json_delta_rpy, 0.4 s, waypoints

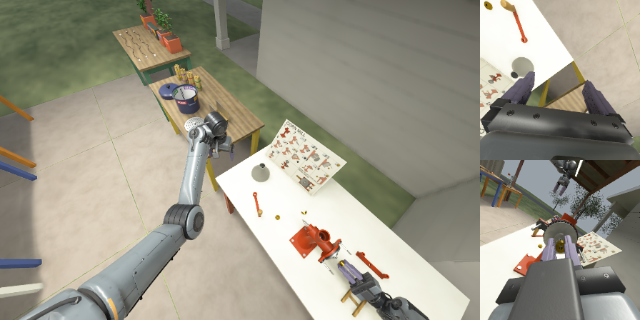R 301 -411 193, 53 83 15, 53 -47 70, 20. L 620 194 355, 0 0 -100, 0 100 0, 94. Base. Camera 227 15 990, 52 12 -85, 22 -98 0

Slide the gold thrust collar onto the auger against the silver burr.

{"right": {"position": {"x": 2.2, "y": 3.9, "z": -0.2}, "rotation": {"roll": 0.0, "pitch": 0.1, "yaw": 0.0}, "grip": 0.00}, "left": {"position": {"x": -0.2, "y": 0.0, "z": 0.5}}, "base": {"forward": -0.1, "left": -0.1, "turn_left": 0.0}}
